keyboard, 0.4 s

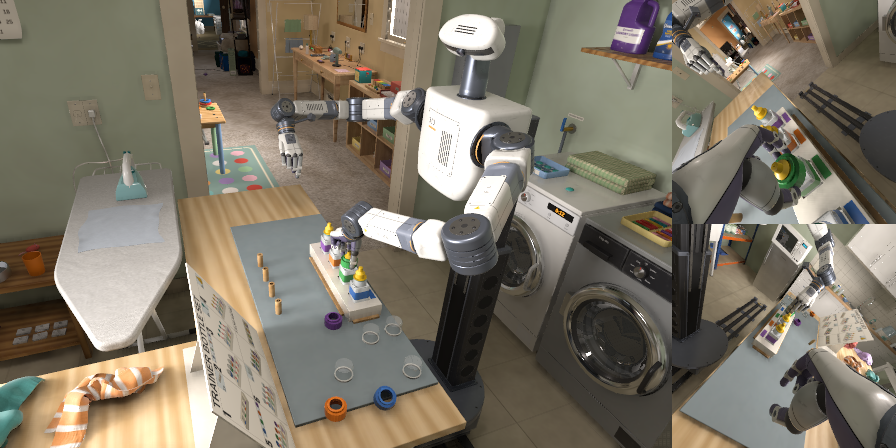R -122 640 1464, 0 100 -1, 35 -1 -94, 16, tips 15 25 124, 15 69 126, 6 43 74, -10 40 66, -22 39 59. L 66 742 1075, -1 100 -1, 25 0 -97, 42, tips 15 -17 124, 24 -74 126, 6 -74 125, -10 -40 59, -21 -40 54. Base. Camera 866, 2 50 86, 100 -4 0

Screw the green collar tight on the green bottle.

R> x1 L> d1 e43 x15 ring 0 -1 -3 little -1 -2 -3
